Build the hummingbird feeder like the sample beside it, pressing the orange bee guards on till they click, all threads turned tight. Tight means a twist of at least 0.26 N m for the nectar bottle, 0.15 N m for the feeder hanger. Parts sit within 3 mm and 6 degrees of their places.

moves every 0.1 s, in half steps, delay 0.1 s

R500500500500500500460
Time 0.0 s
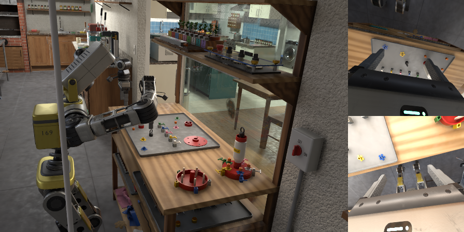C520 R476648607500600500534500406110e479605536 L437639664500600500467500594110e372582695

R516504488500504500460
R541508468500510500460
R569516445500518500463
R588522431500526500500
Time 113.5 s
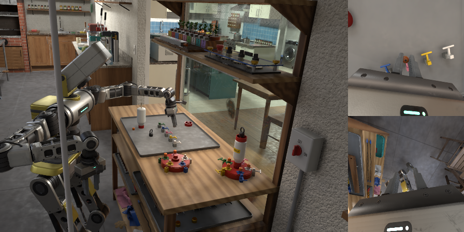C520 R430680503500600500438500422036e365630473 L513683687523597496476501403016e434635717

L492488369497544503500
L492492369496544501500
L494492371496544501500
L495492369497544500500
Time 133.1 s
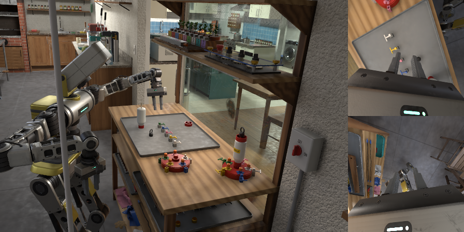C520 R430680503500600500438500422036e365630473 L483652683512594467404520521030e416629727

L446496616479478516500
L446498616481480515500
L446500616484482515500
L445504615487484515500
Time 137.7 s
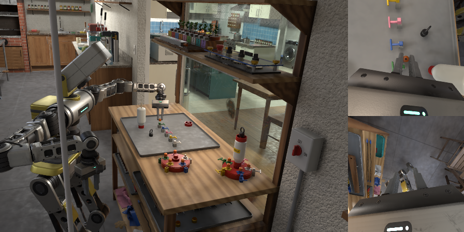C520 R430680503500600500438500422036e365630473 L493683714504585447400500492016e423633724

L577488398
L572488392
L564490386
L555490382
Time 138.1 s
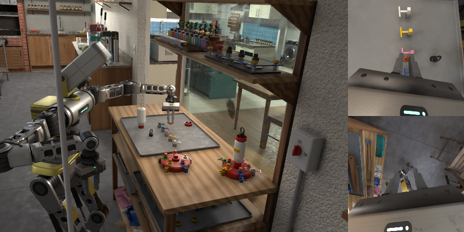C520 R430680503500600500438500422036e365630473 L509680691504585447400500492016e437633716

L547492379
L542492376
L535494374
L528496373
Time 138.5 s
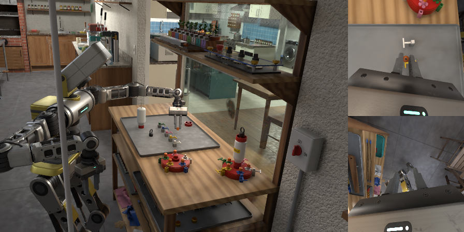C520 R430680503500600500438500422036e365630473 L519679665504585447400500492016e447633706

L521498371
L515500370
L509502370
L509504370e537492434
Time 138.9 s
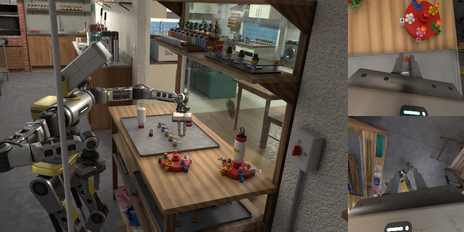C520 R430680503500600500438500422036e365630473 L523678637504585447400500492016e456634694

L509506370e535496425
L512510379500498500500e532502419
L514522409
L518526443
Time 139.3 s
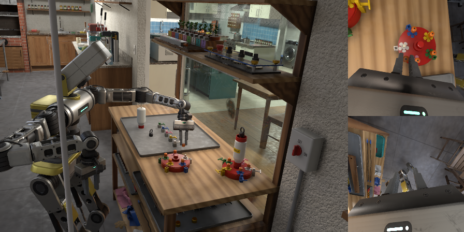C520 R430680503500600500438500422036e365629473 L524680613504585447400499492016e461633681

L514518474
hold
hold
hold
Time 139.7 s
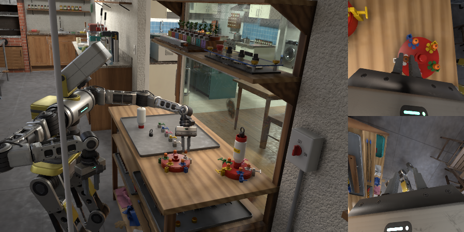C520 R430680503500600500438500422036e365630473 L527683605504585447400500492016e464635673

hold
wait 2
L500504500
L500508500
L500510500500500497500
